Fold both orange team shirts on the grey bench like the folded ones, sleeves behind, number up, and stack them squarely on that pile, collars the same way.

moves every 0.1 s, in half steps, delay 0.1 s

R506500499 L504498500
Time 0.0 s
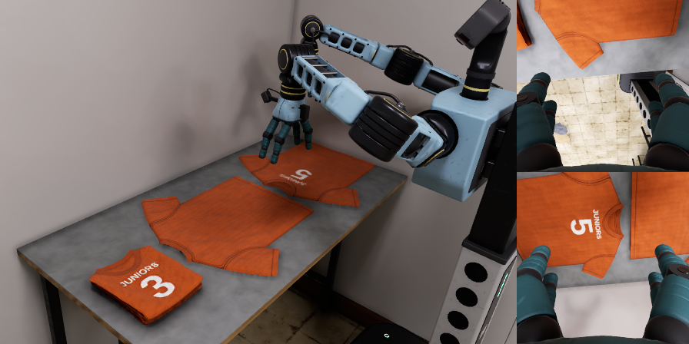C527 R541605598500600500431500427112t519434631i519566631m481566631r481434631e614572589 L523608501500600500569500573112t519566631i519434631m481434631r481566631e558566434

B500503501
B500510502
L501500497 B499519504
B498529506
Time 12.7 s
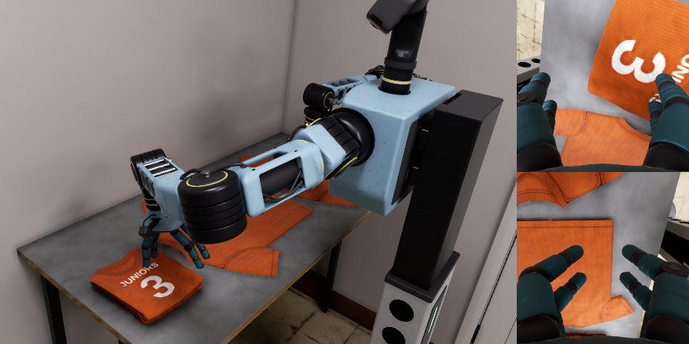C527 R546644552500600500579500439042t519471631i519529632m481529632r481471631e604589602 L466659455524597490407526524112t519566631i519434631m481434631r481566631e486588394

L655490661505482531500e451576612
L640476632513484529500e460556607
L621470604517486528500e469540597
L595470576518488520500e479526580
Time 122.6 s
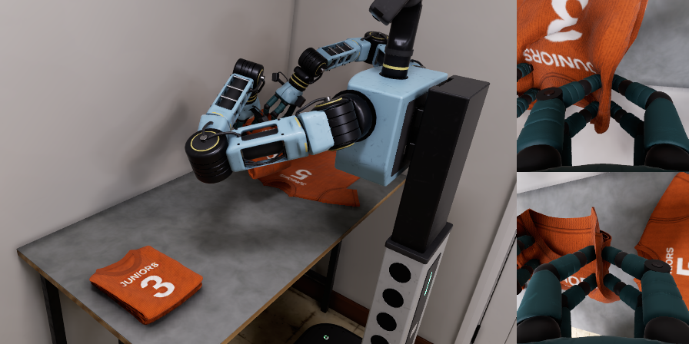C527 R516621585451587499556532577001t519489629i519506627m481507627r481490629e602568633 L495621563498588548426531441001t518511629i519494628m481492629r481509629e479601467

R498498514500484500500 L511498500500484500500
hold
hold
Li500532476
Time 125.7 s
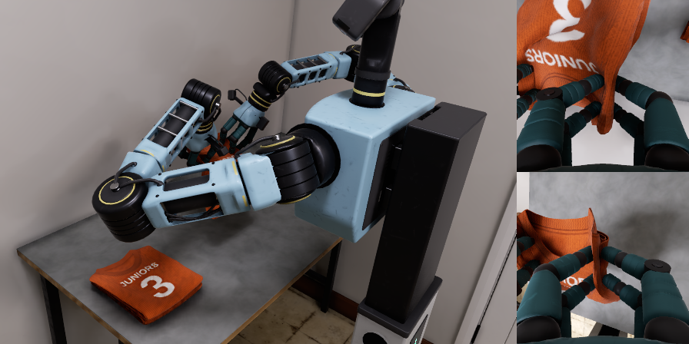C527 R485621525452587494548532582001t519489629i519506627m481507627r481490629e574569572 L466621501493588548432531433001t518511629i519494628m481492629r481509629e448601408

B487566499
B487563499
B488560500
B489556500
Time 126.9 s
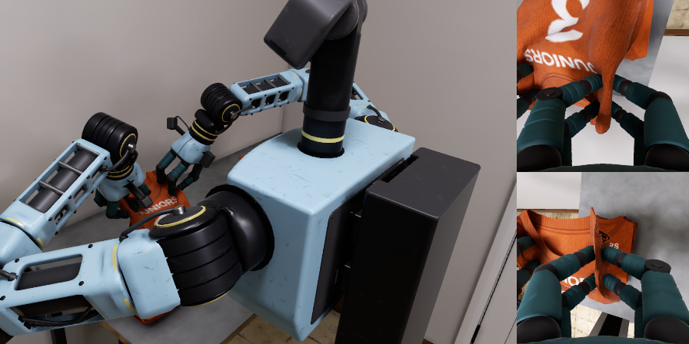C527 R456621468452587495548532582001t519489629i519506627m481507627r481490629e546569515 L438621444493588548432531434001t518511629i519494628m481492629r481509629e419601351

hold
hold
hold
hold
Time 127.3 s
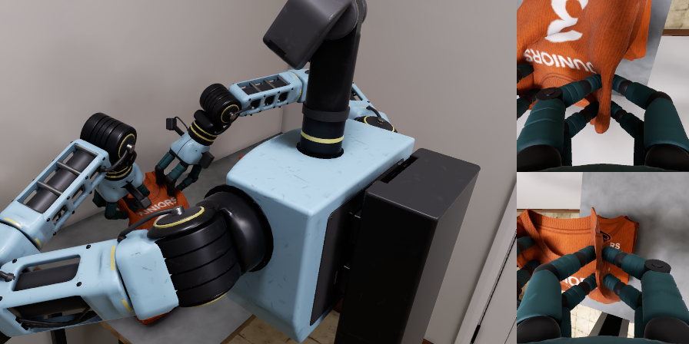C527 R456621468452587494548532582001t519489629i519506627m481507627r481490629e546569514 L438621445493588548432531434001t518511629i519494628m481492629r481509629e419601351

hold
hold
hold
hold
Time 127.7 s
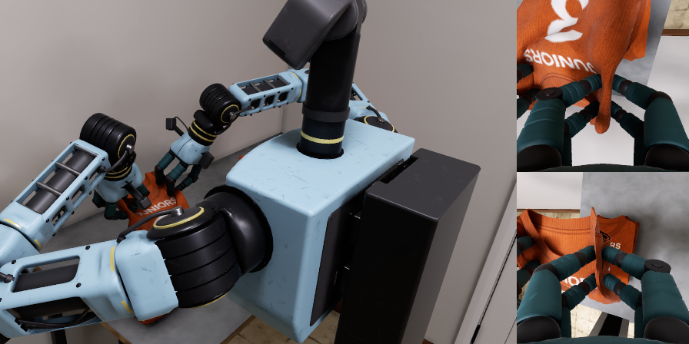C527 R456621468452587495548532582001t519489629i519506627m481507627r481490629e546569514 L438621444493588548432531434001t518511629i519494628m481492629r481509629e419601351

hold
hold
hold
R501504497 L503504497
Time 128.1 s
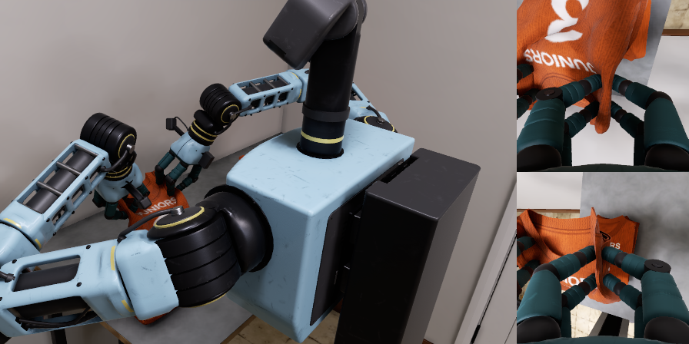C527 R456621468452587495548532582001t519489629i519506627m481507627r481490629e546569514 L438621444493588548432531434001t518511629i519494628m481492629r481509629e419601351

R501510497 L503510497
R503520497 L504518494
R502526495500498500500 L503526492500498500500
R502534495 L503534492
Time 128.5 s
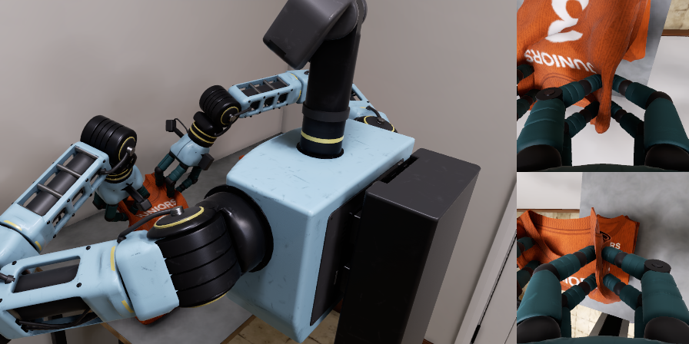C527 R456622468452587495548532582001t519489629i519506627m481507627r481490629e545570514 L438622444493588548432531434001t518511629i519494628m481492629r481509629e419602350

R501538493 L501538493
R500540496501498502500 L501540493500498500500
R500542496501496502500 L501542493
R500542496 L501542493500496500500
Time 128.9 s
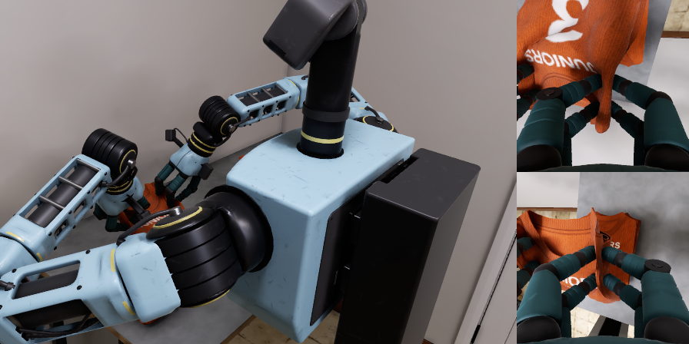C527 R456628467452587494547532582001t519489629i519506627m481507627r481490629e545573514 L438628443493588548433531433001t518511629i519494628m481492629r481509629e420604347

R500540496 L499540494
R500538496500498500500 L500538496
R498538496 L498536496
R496536500499498498500 L494534501499498498500
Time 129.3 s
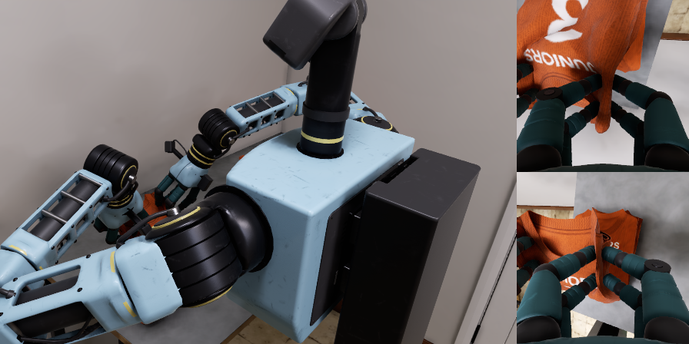C527 R456635467451587494546532583001t519489629i519506627m481507627r481490629e544576514 L438635442492588548434531432001t518511629i519494628m481492629r481509629e421606345

R490534507497498497500 L489534505498498496500
R485532511496498495500 L483534512498500495500
R479530516496500495500 L481532515498500495500
R478530519498500495500 L476530520496500495500
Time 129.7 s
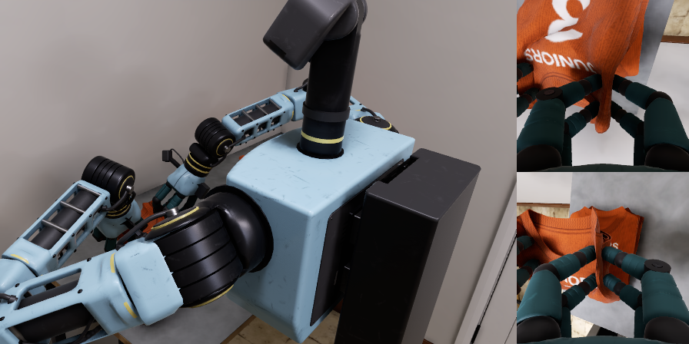C527 R454641467453588492546532583001t519489629i519506627m481507627r481490629e542578514 L436641443493588547434532432001t518511629i519494628m481492629r481509629e422608344

R477530521498500495500e480508496 L476530520496500495500
R476530520496500495500e478508495 L476530520496500495500
R478532519495500494500 L479532516495500494500
R481534515494500492500 L481534515494498492500
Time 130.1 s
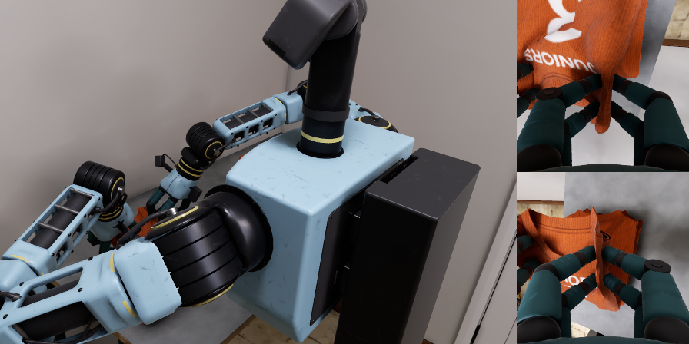C527 R450646470456589490547533582001t519489629i519506627m481507627r481490629e539580514 L432646446496589545435532431001t518511629i519494628m481492629r481509629e423610347

R482534514493500490500 L482534513493498490500
R483534512491500491500 L482536513492498488500
R484536514491500489500 L483536512491500489500
R485536511491500489500 L485536511490500487500
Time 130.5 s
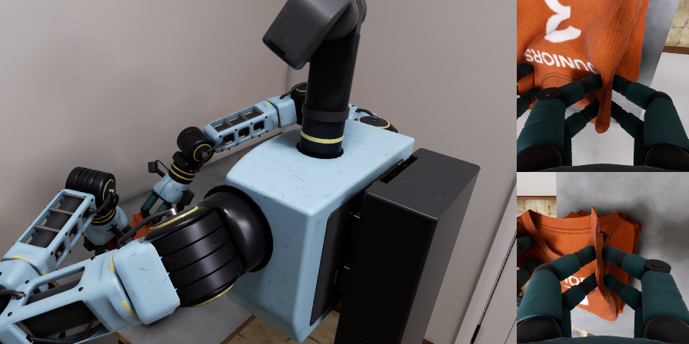C527 R447652473460591487549533581001t519489629i519506627m481507627r481490629e535582512 L429651449501591542437533430001t518511629i519494628m481492629r481509629e423611350

R487536510492500488500 L487536510490500487500
R488538508492500486500 L488538508490500487500
R490538507490500487500 L490538507490500487500
R492538506489500485500 L491540504489500485500
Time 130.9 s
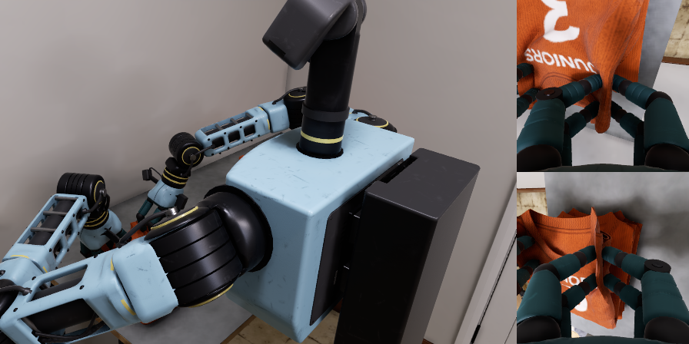C527 R444658475467593482551534579001t519489629i519506627m481507627r481490629e532586511 L426658451508593536439533428001t518511629i519494628m481492629r481509629e424613354

R492538506489500485500 L492538506489498485500
R494536505490498487500 L494536505489498485500
R495534504491500489500 L495532504492498486500
R497528503493500490500 L496526502493500490500
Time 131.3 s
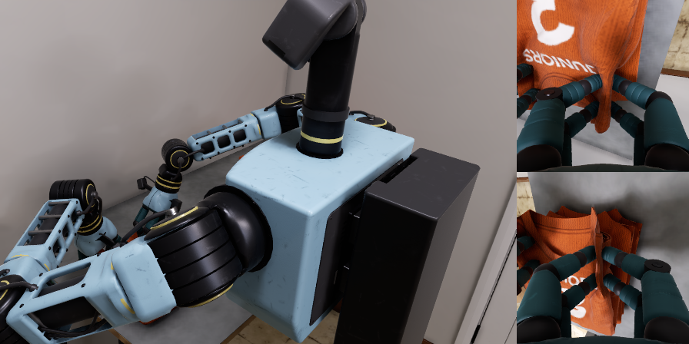C527 R443664476475594476554534577001t519489629i519506627m481507627r481490629e527590509 L425664452515594531442534426001t518511629i519494628m481492629r481509629e425614358

R498520501494500492500 L500520500495500494500
L499512498
R502506499
L502502499
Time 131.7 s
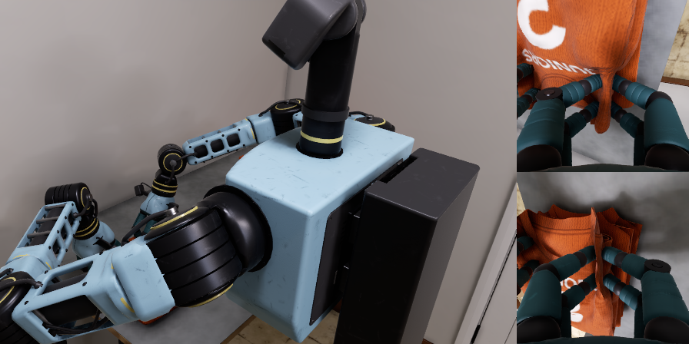C527 R442668476479594472556534576001t519489629i519506627m481507627r481490629e525592507 L424668452520594527444534425001t518511629i519494628m481492629r481509629e425615361

hold
L502500499
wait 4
L499500498
hold
hold
hold
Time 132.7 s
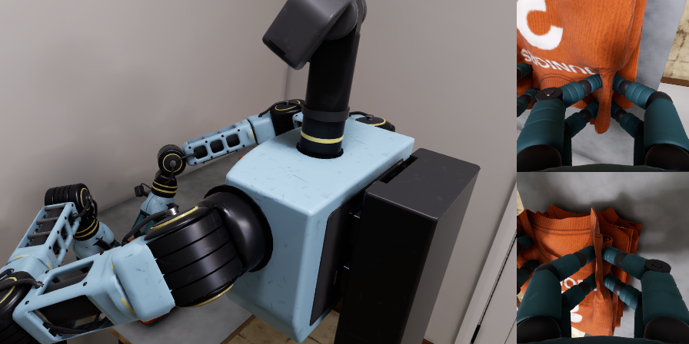C527 R442668476480594472556534575001t519489629i519506627m481507627r481490629e525593507 L424668452520594527444534425001t518511629i519494628m481492629r481509629e426615361

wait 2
R502498499 L501500497
R503498501502500499500t499523487i500471479m500470479r500533477 L500498496498500501500t500478488i500530479m500531478r500467476
R505498502504500498500t499521489i500473482m500472482r500530480 L499498494496500502500t500481491i500526483m500527482r500470481
R506498504t499518491i500477486m500476485r500527484 L497498493t500483492i500524485m500526484r500472483
R506498504505500498500t500514494i500483491m500482490r500521489 L497498493496500502500t501487495i500517491m500519490r500479489
R506498504t500512495i500485493m500484492r500519491 L497498493496500502500t501498499i500502499m500504498r500494497
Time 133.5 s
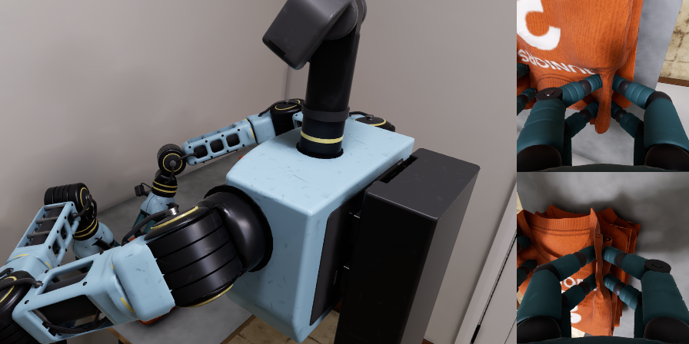C527 R443668477480594473556533576001t519489629i519506627m481507628r481490629e525592507 L424668451519595526443533424001t518511629i519494628m481492629r481510629e425615361

R506498504503500497500t500508497i500490496m500489495r500513494 L497498493497500503500t501505502i500491503m500493502r500505501
R506498504503500497500t499499501i500502501m500502501r500501500 L499498492497500503500t500508502i500488503m500489502r500509501
R506498504503500497500t499494502i500511503m500510503r500493502 L499498492497500503500t500509502i500488503m500489502r500511502
R506496504504500498500t500490502i500515503m500514503r500489502 L499496494496500502500t500507501i500488501m500490501r500509501
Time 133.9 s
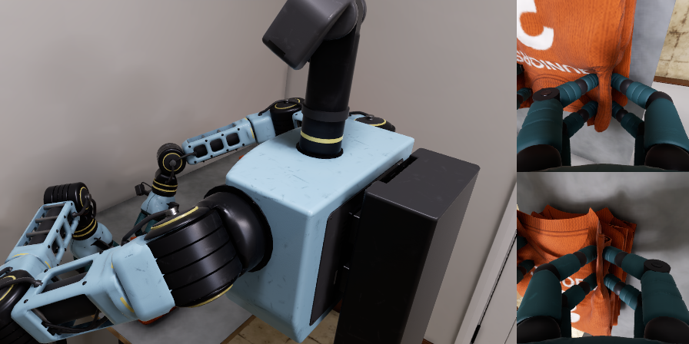C527 R443668477481595475557531576003t519488629i519507628m481508628r481490629e525591507 L423668450518595525443531424012t519515630i519487630m481486630r481513630e425615361

R506496504504498498500t500490502i500514503m500514503r500488502 L499496494496500502500i500493500m500495500
R506496504504498498500t500494500i500509501m500508501 L499496494496500502500t500503500m500496500r500504500
R503496503505500496500t500497500m500504500r500495500 L498498495497500503500i500499500m500499500
R503496503t500497500i500504500m500504500r500496500 L498498495497500503500t500503500i500498500m500497500r500503500
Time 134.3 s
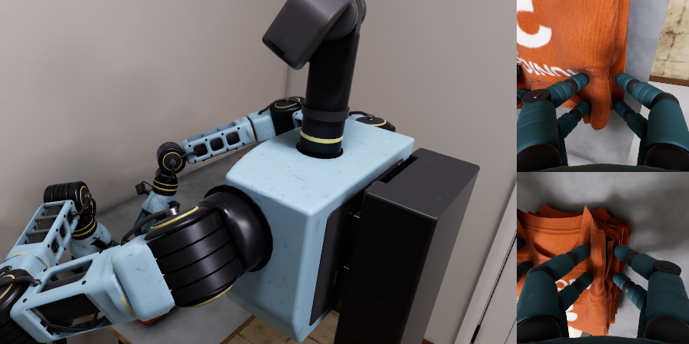C527 R444668478483596477557529577027t519478632i519521631m481521631r481479631e525591507 L423668449517596523443528423028t519521631i519477631m481478631r481521631e425614361

R503498503503500497500t500497500m500503500 L498498495497500503500t500503500
R506498504504500498500t500496500i500504500m500505500r500496500 L499498492496500502500t500504500i500496500m500496500r500504500
R506498504504500498500m500503500 L499498492496500502500i500497500
R506496504504500498500 L499498494496500502500
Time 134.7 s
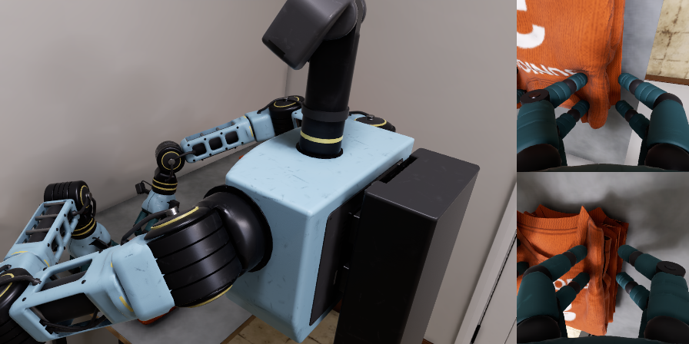C527 R444667479485596479557526578034t518475631i519525631m481525631r481475631e524590507 L422668448516596521442526423034t519525631i519475631m481475631r481524631e425614361

L500498496
hold
L501498497
hold
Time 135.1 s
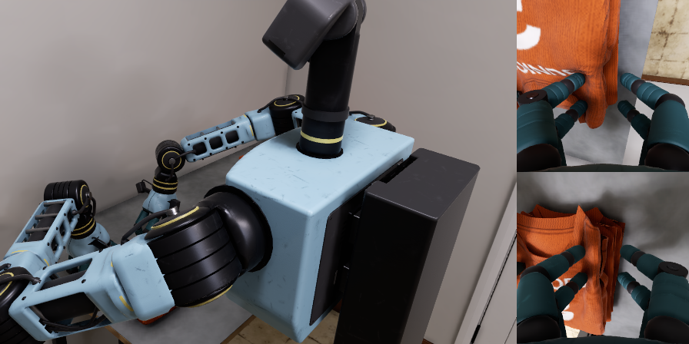C527 R445667480485597480558525578038t519473631i519527631m481527631r481473631e524590507 L421667448515597519442525422038t519527631i519473631m481473631r481527631e424613361

hold
R506496504502500499500 L497494493499498503500
R512492512504500498500 L492490486497498503500
R521486521506500495500 L485484476494500505500
R526480530508500494500 L479478468492500508500
R531472534510496493500 L477470464491506509500
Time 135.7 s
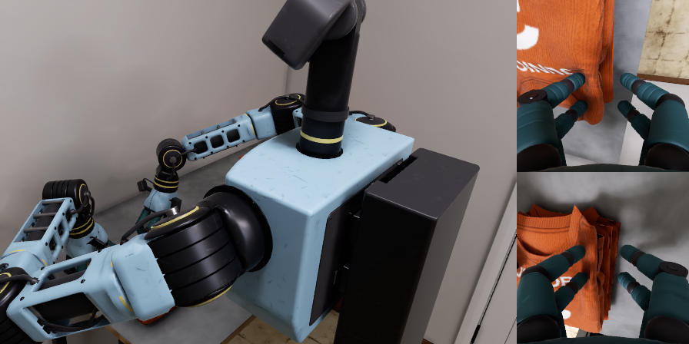C527 R446666481486597482558523578038t518473631i519527631m481527631r481473631e525589507 L420666446514597518442523421038t519527631i519473631m481473631r481527631e424613360

R531464534510492493500t500499500i500501500m500501500r500499500 L481462467491512509500t500501500m500499500r500501500
R529456526512486492500e515466509 L493456475491522510500
R525448517513480494500t500498500i500502500m500502500e510462507 L506450484491530510500t500502500i500499500m500498500r500502500
R523446507513476494500t500499500i500501500r500499500 L516446491494536511500
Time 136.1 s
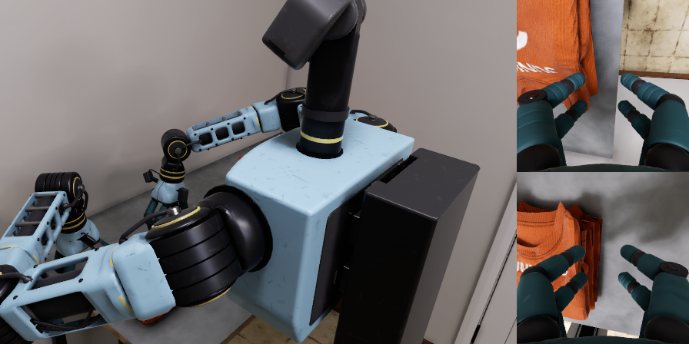C527 R451661487490599487556517581039t519473631i519527631m481527631r481472631e528585509 L417661441510599513437516424038t519527631i519473631m481473631r481527631e422609357

R521446504511474495500t500499500i500501500r500499500 L522446495493540510500i500498500
R521448502511472495500i500501500 L523448497493542510500
R521454504509470496500 L523452497493542510500i500499500
R522460505507466497500 L520458496494542507500
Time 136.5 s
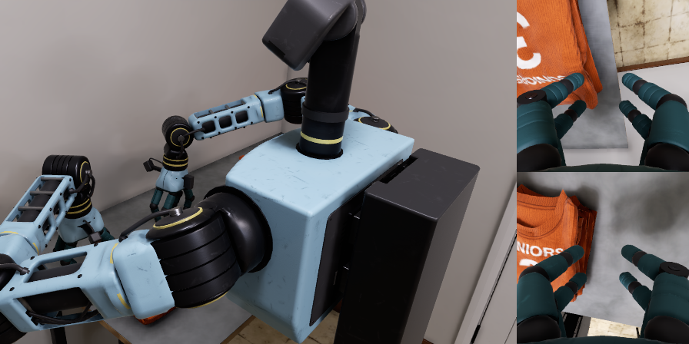C527 R454653488494600492544510589041t518472631i519528631m481528631r481472631e530579510 L419653440506599508422510438041t519529631i519471631m481471631r481529631e421606359

R526466508505464498500 L520460496498542505500
R529470511504460498500 L520464496499542503500
R530472513502460499500 L518464496499542503500
R531472515502460499500 L517466494499542503500
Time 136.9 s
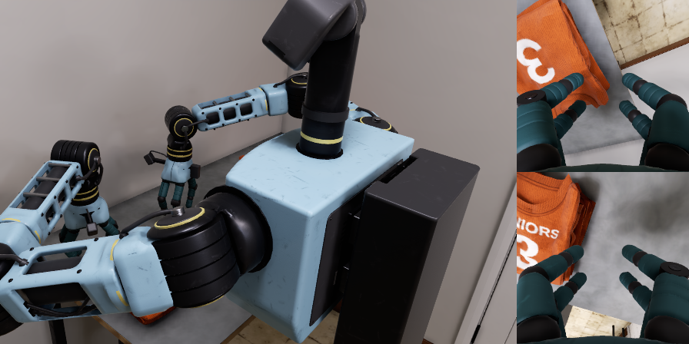C527 R458647490496600495526506596041t518471631i519529631m481529631r481472631e532576511 L422646439504600505410506458041t519529631i519471631m481471631r481529631e420603360

R531472517502460499500 L515466495499542503500
R533474516504460500500 L515468495499542503500
R534476518504458500500 L516468497499542503500
R537476519502458499500 L516470497499542503500
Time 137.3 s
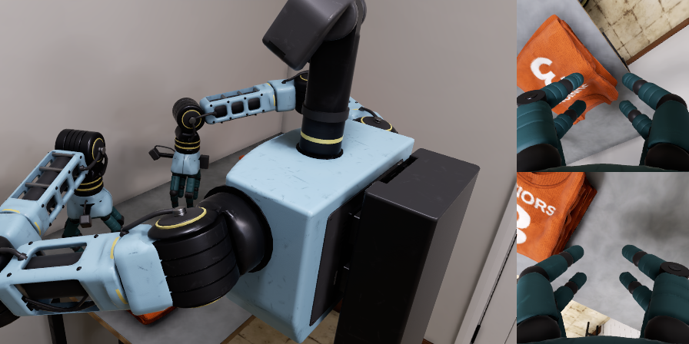C527 R462643492498600496504504600041t518471631i519529631m481529631r481472631e537575513 L424641438503600504402504480041t519529631i519471631m481471631r481529631e419600361

R538476520502458499500 L518470496499544503500
R538478522502460499500 L515472495499544503500
R539480524504460498500 L515472495499542503500e495478504
R542482525504460498500 L514474496498542501500e494470505
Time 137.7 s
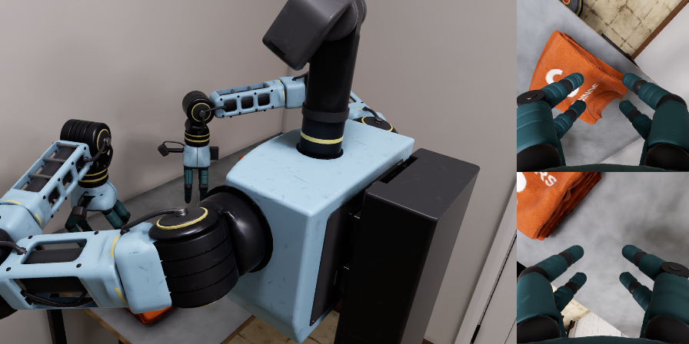C527 R468639496498600497481503598041t518471631i519529631m481529631r481472631e543574514 L427637438502600503400502504041t519529631i519471631m481471631r481529631e418598362

R542482525504460498500 L514476496498542501500e493464503
R543484527502460499500 L514478496499542503500e494466507
R545486528502460499500 L514480496499542503500e497478508
R548488529502460499500 L514484496499542503500
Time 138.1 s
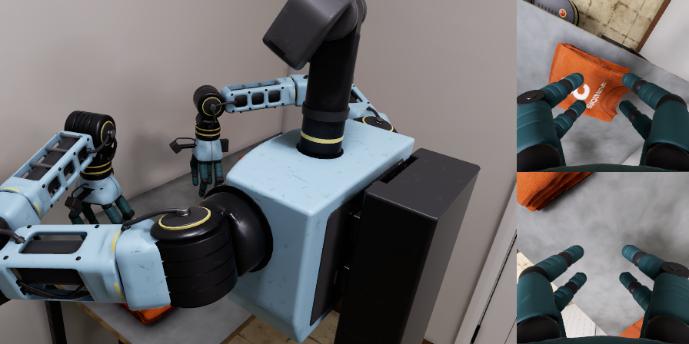C527 R474637500499600498460501592041t518471631i519529631m481529631r481472631e550573515 L429633438502600501404501527041t519529631i519471631m481471631r481529631e417593362

R549490531502460499500 L514486496499542503500
R546492530502462499500 L512488497499540503500
R541496528504466498500 L510490498499536503500
R534498522504472498500 L507492497500528500500
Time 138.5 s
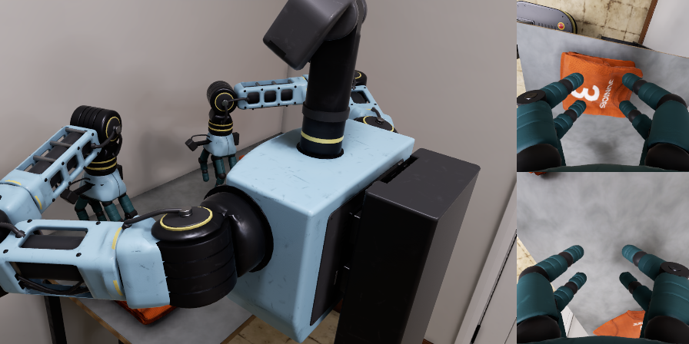C527 R482635505499600499441501581041t518471631i519529631m481529631r481472631e558574516 L431630437501600501412500548041t519529631i519471631m481471631r481529631e417591363

R524498515502480499500 L507496497500520500500e498486501
R515498509 L505498496500512500500
R508498503500494500500
L501498497
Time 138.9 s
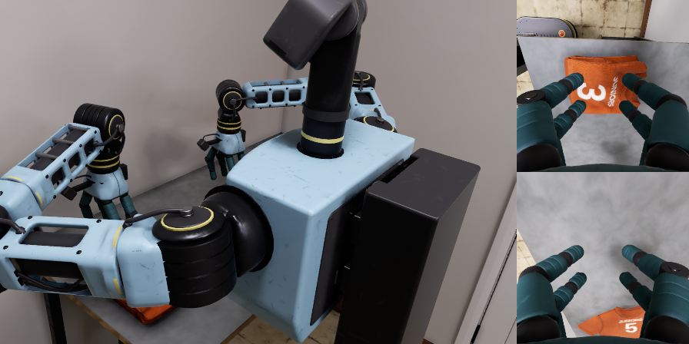C527 R486635508500600500431500572041t518471631i519529631m481529631r481472631e563574515 L432630437500600500420500559041t519529631i519471631m481471631r481529631e417590363

hold
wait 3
R500498496
hold
hold
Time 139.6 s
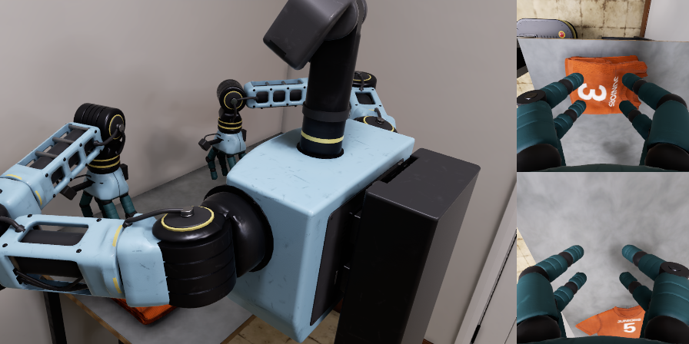C527 R487635509500600500430500571041t519471631i519529631m481529631r481472631e563574515 L432630437500600500420500560041t519529631i519471631m481471631r481529631e417589363

hold
hold
R499498503 L511502504
R497500508 L520506511
R493500518 L536510521
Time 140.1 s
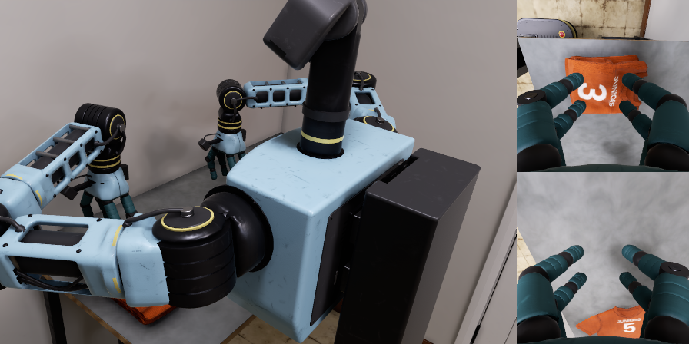C527 R486635509500600500430500571041t518471631i519529631m481529631r481472631e563574515 L432630438500600500420500560041t519529631i519471631m481471631r481529631e417589363

R492502526 L549514531
R489502535e485494500 L562520540
R487502541 L571522547
R485502544 L579524550500502500500
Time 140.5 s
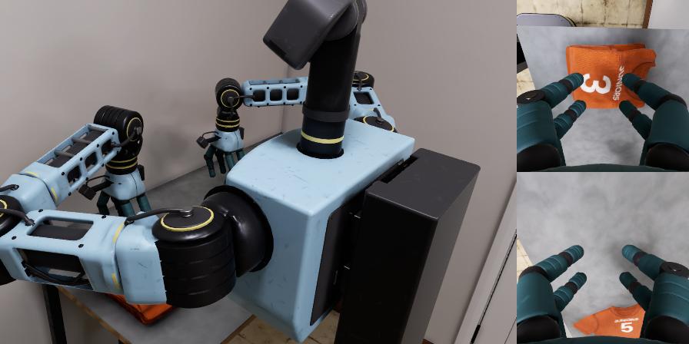C527 R485635513500600500430500571041t518471631i519529631m481529631r481472631e562574516 L440632443500600500420500560041t519529631i519471631m481471631r481529631e418591369

R485502544 L582526551
R485502544 L582526551
R485502544 L582526551
R485502544 L581526549
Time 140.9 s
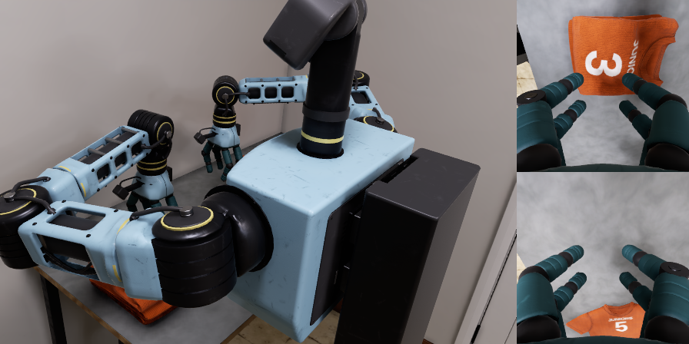C527 R483636520500600499430500571041t518471631i519529631m481529631r481471631e559574516 L451636450500600499421500561041t519529631i519471631m481471631r481529631e422593381

R485502544 L579526550
R484502542 L581526549
R482502543 L582524551
R483502545 L582524551
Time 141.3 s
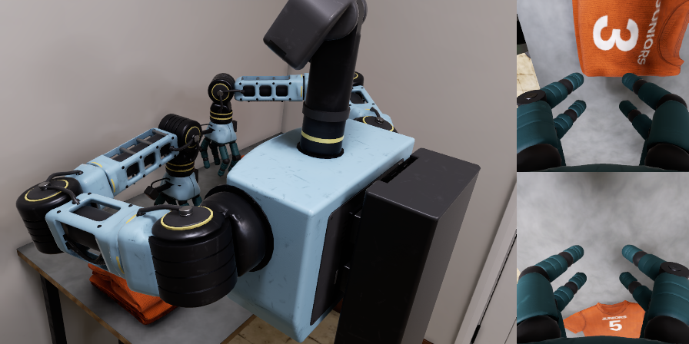C527 R480636528500600499430501571041t518471631i519529631m481529631r481471631e555574516 L465641460500600499421500561041t519529631i519471631m481471631r481529631e429594392

R485502544 L579524550
R486500541 L573524546
R487500534 L566522541
R490500526 L554516533
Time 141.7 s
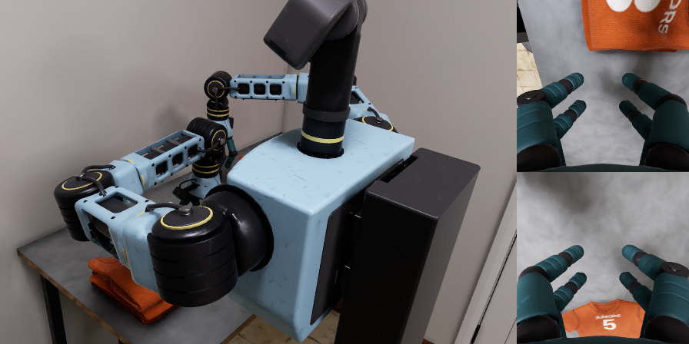C527 R477637536500600499430501571041t518471631i519529631m481529631r481471631e551575515 L478645468500600499421500561041t519529631i519471631m481471631r481529631e437596402

R491500519 L541512523
L525506513
hold
hold
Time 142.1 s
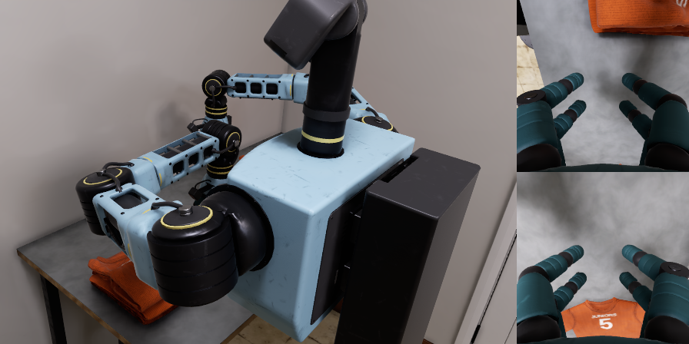C527 R476637539500600500430500571041t518471631i519529631m481529631r481471631e548575515 L484647472500600499421500561041t519529631i519471631m481471631r481529631e444596407

hold
R501498497
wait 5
L500498496
hold
hold
hold
B500497500
B501491500
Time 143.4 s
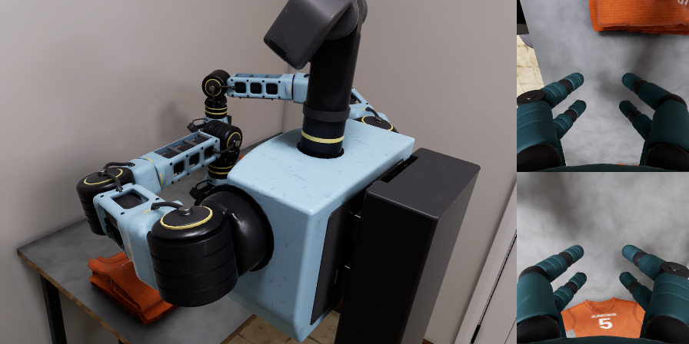C527 R476637539500600500430500571041t518471631i519529631m481529631r481471631e548575515 L484647473500600500421500561041t519529631i519471631m481471631r481529631e444596407

B502484500
B503477500
B503470500
B504464501
